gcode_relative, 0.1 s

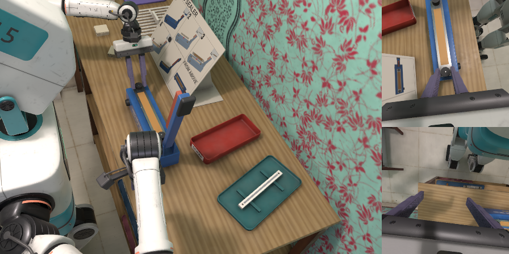R 298 -195 206, 0 0 -100, 0 100 0, 128. L 435 343 103, 1 -37 -93, -100 -4 0, 31. Base. Camera 183 -594 1028, 30 57 -76, 93 -36 10

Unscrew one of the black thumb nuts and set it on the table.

T2 G91 G1 X0.0 Y0.0 Z0.0 A0.0 B0.0 C0.0 S0.4
